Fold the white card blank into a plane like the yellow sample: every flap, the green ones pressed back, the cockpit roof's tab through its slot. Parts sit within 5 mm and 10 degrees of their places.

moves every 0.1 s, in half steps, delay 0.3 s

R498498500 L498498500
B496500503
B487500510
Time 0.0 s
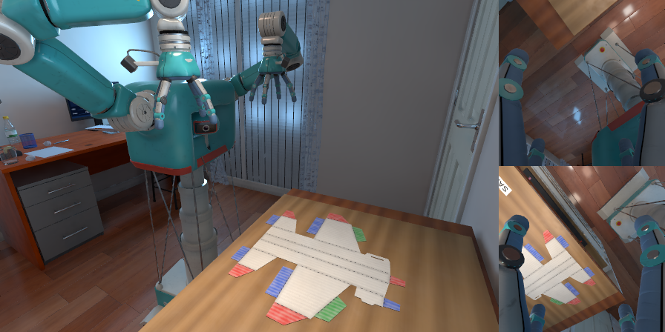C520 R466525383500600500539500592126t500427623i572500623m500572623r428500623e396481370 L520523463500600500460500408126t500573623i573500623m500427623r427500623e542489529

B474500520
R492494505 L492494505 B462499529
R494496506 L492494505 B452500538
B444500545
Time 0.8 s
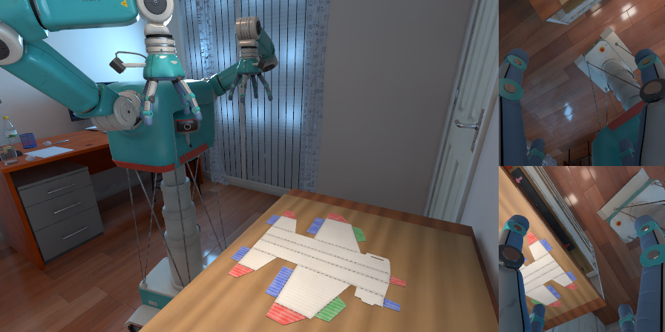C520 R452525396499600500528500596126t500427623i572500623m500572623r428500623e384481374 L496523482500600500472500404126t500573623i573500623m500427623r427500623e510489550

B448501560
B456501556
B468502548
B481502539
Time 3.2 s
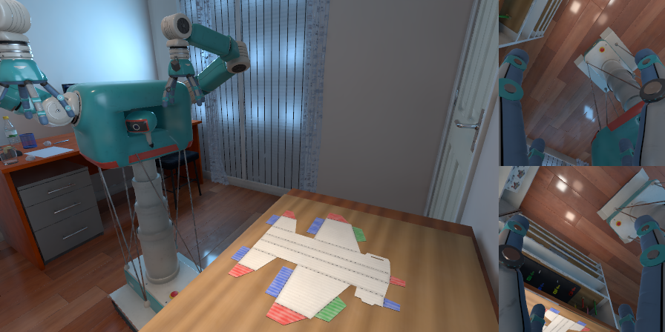C520 R368524400500600500569500573126t500427623i572500623m500572623r428500623e297482411 L447523456500600500431500428126t500573623i573500623m500427623r427500623e490489510

B502473423
B503470425
B505468431
B506467442
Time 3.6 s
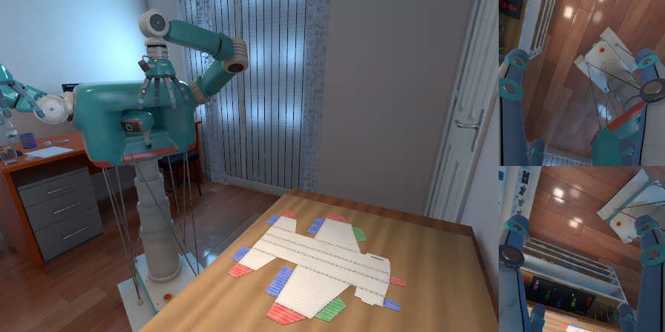C520 R344524407500600500583500556126t500427623i572500623m500572623r428500623e278482433 L434523444500600500417500445126t500573623i573500623m500427623r427500623e487489487

R502498500 B506465456
R502498498 B505463467
R502498498 L502498500 B504462470
B504461472
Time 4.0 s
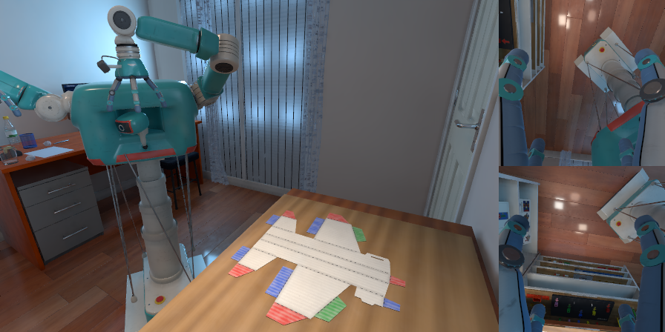C520 R323525417500600500593500536126t500427623i572500623m500572623r428500623e265482457 L419523434501600500407500464126t500573623i573500623m500427623r427500623e481489464

B503459479
B502458489
B501458492
hold
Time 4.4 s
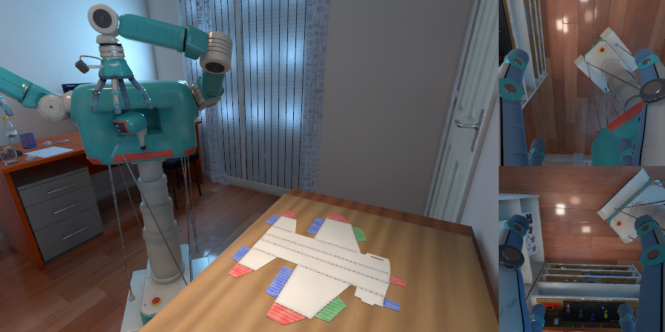C520 R315525422500600500596500526126t500427623i572500623m500572623r428500623e261482469 L412523429500600500403500474126t500573623i573500623m500427623r427500623e477489453

L498496506 B504457500
B511457510
R500500496 B521457535
R505500490 L507502492 B529459555
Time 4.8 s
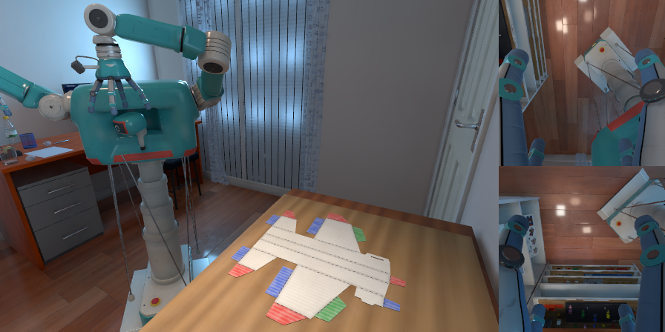C520 R313524424500600500597500523126t500427623i572500623m500572623r428500623e260482472 L410523428500600500403500477126t500573623i573500623m500427623r427500623e475489450

R506498494 B535460571
B542463583
R502498498 B548466591
L504498498 B555469599
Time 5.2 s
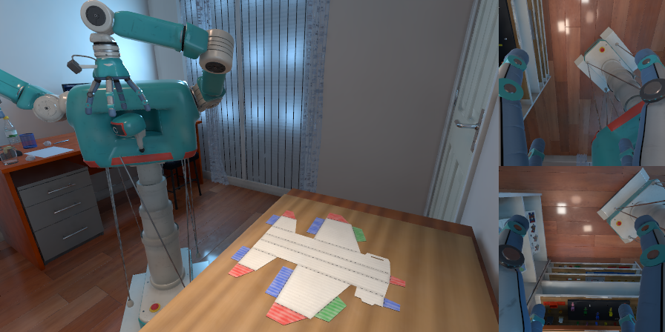C520 R321524408500600500596500529126t500427623i572500623m500572623r428500623e266481453 L418523419500600500404500471126t500573623i573500623m500427623r427500623e482489444

B559471606
B562475609
R502498498500498500500 L500498500500498500500 B563478609
B565482608
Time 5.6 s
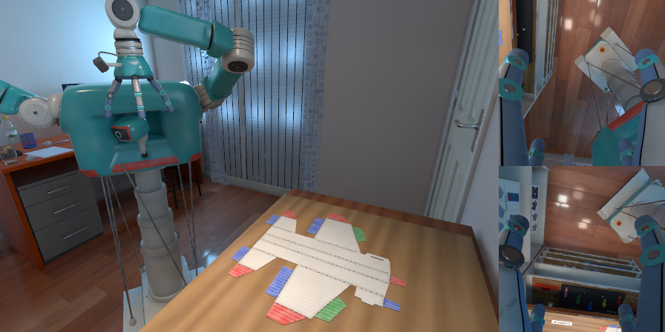C520 R348525376500600500588500547126t500427623i572500623m500572623r428500623e286481410 L441523405500600500412500453126t500573623i573500623m500427623r427500623e499489443

B565486608
L502498500 B563489607
B560492600
B556495592
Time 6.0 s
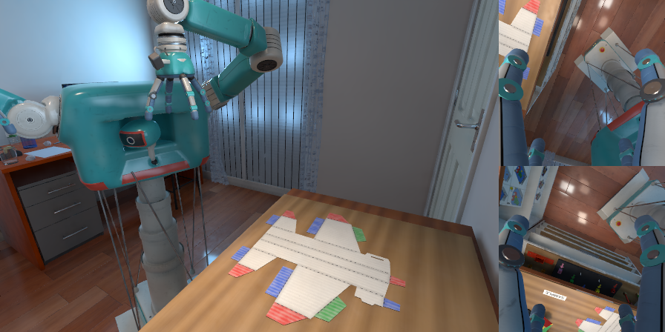C520 R387525345499600501574500567126t500427623i572500623m500572623r428500623e318480364 L470523395500600500426500433126t500573623i573500623m500427623r427500623e518489445

R498498504 B552498585
R500498502 B544499574
B536501558
L496496502500502500500 B527503541
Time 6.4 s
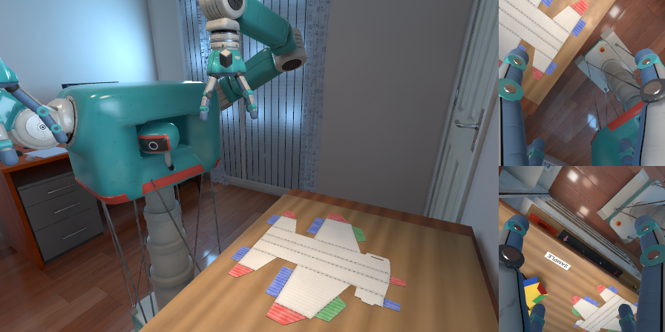C520 R426525326499600500559500581126t500427623i572500623m500572623r428500623e355481330 L497523392500600500441500419126t500573623i573500623m500427623r427500623e533489451

R494496504 B517505524
R492496503500502500500
L492496501
hold
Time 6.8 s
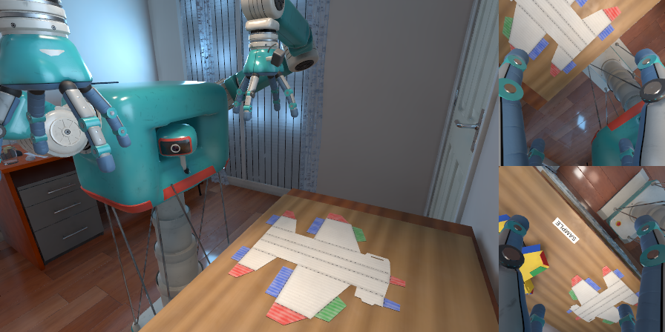C520 R450525320499600500548500588126t500427623i572500623m500572623r428500623e379481314 L512523394500600500451500413126t500573623i573500623m500427623r427500623e540489458

hold
hold
R498498500
hold
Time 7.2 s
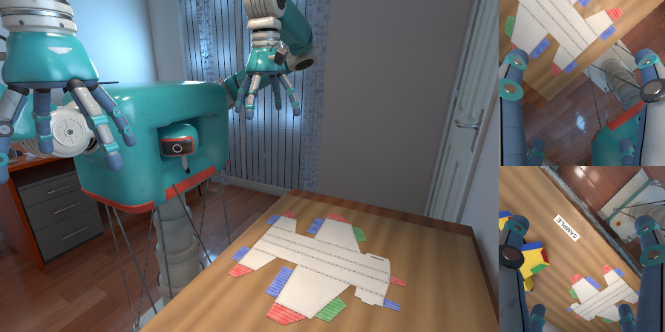C520 R450524320499600500548500587126t500427623i572500623m500572623r428500623e379481314 L512523394500600500451500413126t500573623i573500623m500427623r427500623e540489457

hold
hold
hold
Lt500499501i499500500m500501500r501500500 B500500500
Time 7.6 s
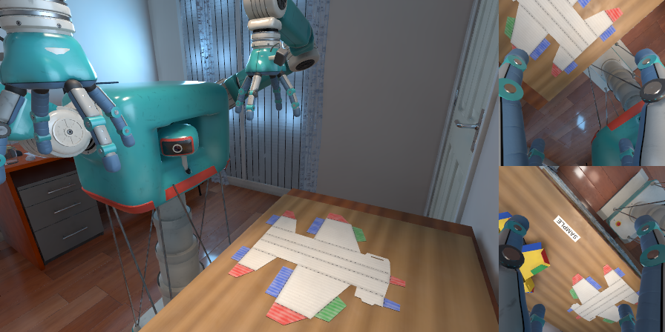C520 R449524320499600500549500587126t500427623i572500623m500572623r428500623e378481314 L512523394500600500451500413126t500573623i573500623m500427623r427500623e540489457

Lt500483506i493500503m500507503r507500503
Lt500455509i474500508m500526508r526500508
Lt500431500i454500508m500546508r546500508
Lt500420479i454500505m500546505r546500505
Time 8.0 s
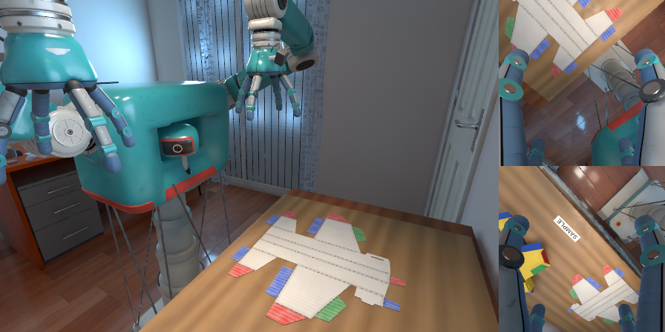C520 R449525320499600500549500587126t500427623i572500623m500572623r428500623e378481314 L512523394500600500451500413126t500569625i571500624m500429624r429500624e540489457

Lt500445477i470500501m500530501r530500501
Lt500472483
Li494500499m500506499r506500499
Lt500499499i494500496m500512495r506500496
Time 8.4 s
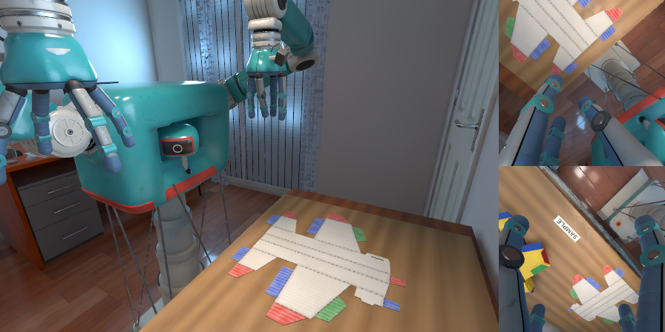C520 R449525320499600500549500587126t500427623i572500623m500572623r428500623e378481314 L512523394500600500451500413000t500484616i527500632m500473632r473500632e540489457

Lt500509506i493500486m500511486r507500486
Lt500515508i496500470m500508470r504500470
Lt500518508i503500465m500503463r497500465
Lt500514507i507500477m500504471r493500477
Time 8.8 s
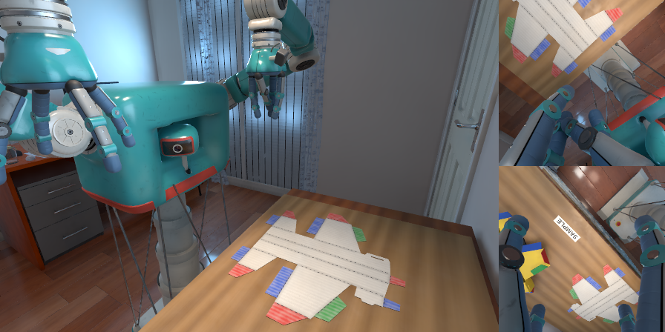C520 R449525320499600500549500587126t500427623i572500623m500572623r428500623e378481314 L512523394500600500451500413000t500482615i515500627m500479629r485500627e540489457

Lt500506502m500500484
Lt500504501i504500498m500496497r496500498
Lt500503501i502500497m500498497r498500497
Rt500501501 Li501500497m500499497r499500497
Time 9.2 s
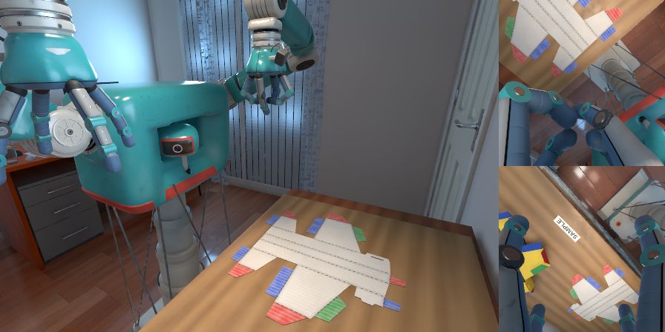C520 R449525320499600500549500587126t500427623i572500623m500572623r428500623e378481314 L512523394500600500451500413001t500497622i517500594m500483594r483500594e540489457

Rt500512505i493500503m500493503r507500503
Rt500541509i474500508m500474508r526500508
Rt500566502i455500508m500455508r545500508
Rt500579484i455500504m500455504r545500504
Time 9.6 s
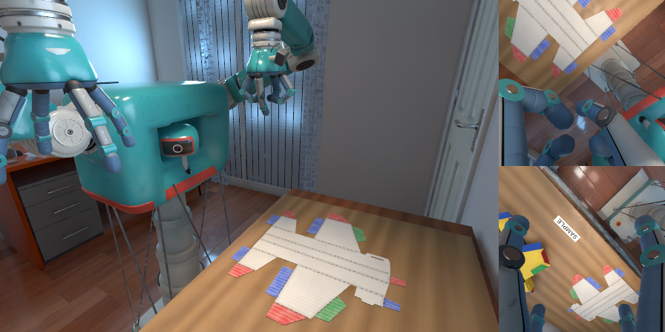C520 R449525320499600500549500587126t500430625i571500624m500571624r429500624e378481314 L512523394500600500451500413006t500500623i519500591m500481591r481500591e540489457

Rt500560477i470500501m500470501r530500501
hold
hold
Rt500500499i494500497m500492496r506500497
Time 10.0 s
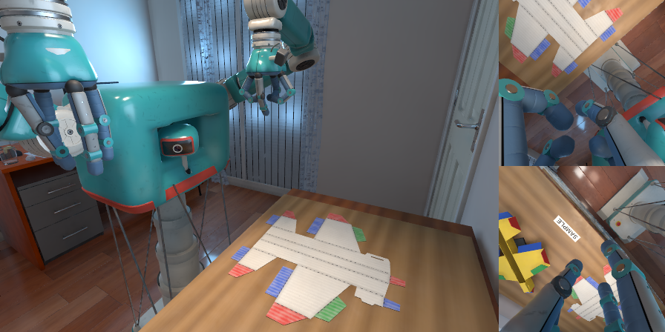C520 R449525320499600500549500587001t500513619i527500632m500527632r473500632e378481314 L512523394500600500451500413006t500500623i519500591m500481591r481500591e540489457

Rt500493504i492500486m500488486r508500486
Rt500486508i495500470m500491470r505500470
Rt500483509i501500464m500496463r499500464
Rt500486508i507500476m500497469r493500476
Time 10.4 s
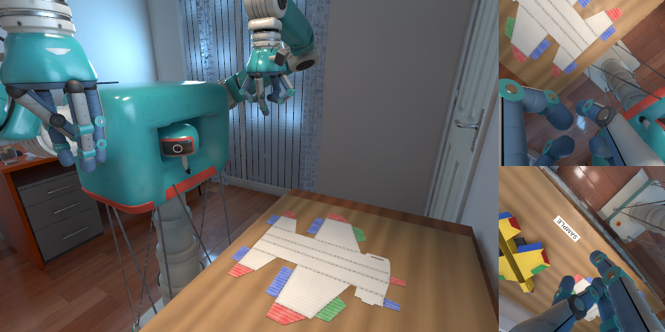C520 R449525320499600500549500587000t500518614i516500627m500521629r484500627e378481314 L512523394500600500451500413006t500500623i519500591m500481591r481500591e540489457

Rt500493503i506500489m500498481r494500489
Rt500495502i504500498m500503494r496500498
Ri503500497r497500497
Rt500497501m500501499
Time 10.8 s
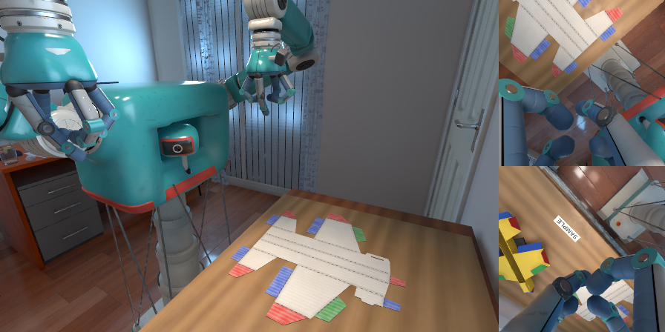C520 R449525320499600500549500587001t500504622i517500594m500518593r483500594e378481314 L512523394500600500451500413006t500500623i519500591m500481591r481500591e540489457

Ri501500498r499500498 L496498502500500502500
L490500501500502506500
L484502501499502512500
L478502502497504518500e508508507
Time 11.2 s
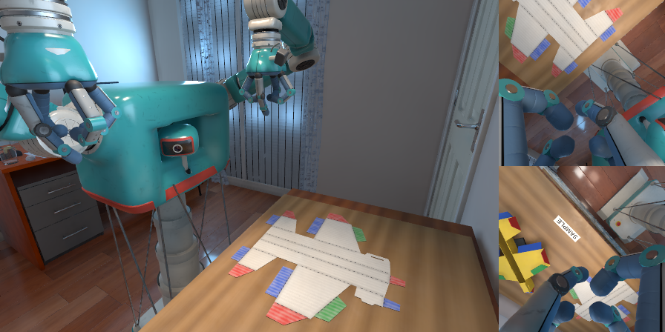C520 R449525320499600500549500587006t500500623i519500591m500519591r481500591e378481314 L512523394500600500451500413006t500500623i519500591m500481591r481500591e540489457

L470502502496504524500e509508511
L462500503496504530500e511512511
L454498505495504538500e513518511
L449492507495504544500e515522513
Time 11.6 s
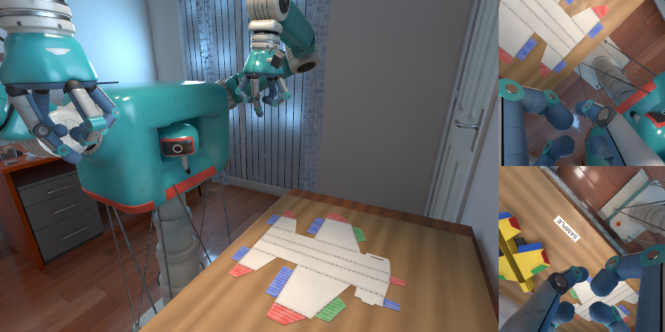C520 R449525320499600500549500587006t500500623i519500591m500519591r481500591e378481314 L507524394487599499449492414006t500500623i519500591m500481591r481500591e542490458

L445484506495504548500e517526513
L441474506494500554500e519528517
L439464508494498560500e519530519
L443452508494496564500e520534523
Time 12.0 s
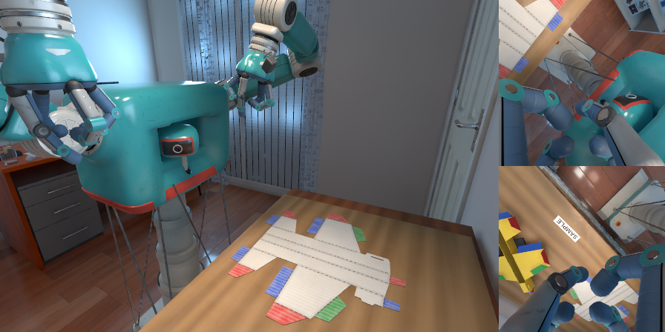C520 R449524320499600500549500587006t500500623i519500591m500519591r481500591e378481314 L495523395458590496452473416006t500500623i519500591m500481591r481500591e545495460

L450438505493492568500e520536523
L460426503497488572500e520540525
L474418500499484574500e518538527
L492410495501480576500e518542529
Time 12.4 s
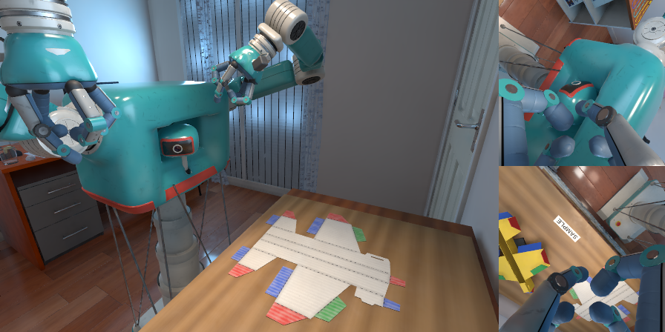C520 R449524320499600500549500587006t500500623i519500591m500519591r481500591e378481314 L482512396422561490473451417006t500500623i519500591m500481591r481500591e549501465

L511406493505476577500e518546533
L531406488511474579500e516548533
L554414480517470579500e516548535
L574426475521468578500e513546541
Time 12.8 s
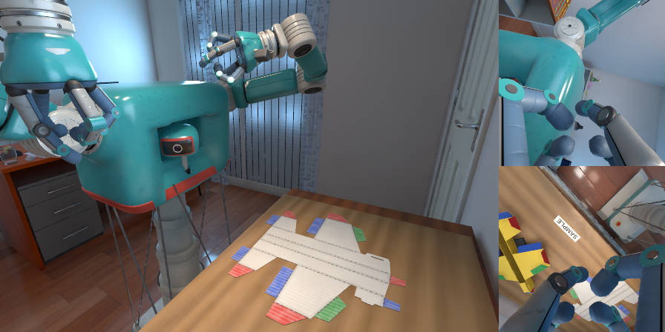C520 R449525320499600500549500587006t500500623i519500591m500519591r481500591e378481314 L480493395403511476515448416006t500500623i519500591m500481591r481500591e553510471

L590444472527466576500e509544539
L605466463533462572500e507544539
L612486449538456561500e506530536
L618510440543452551500e504514532
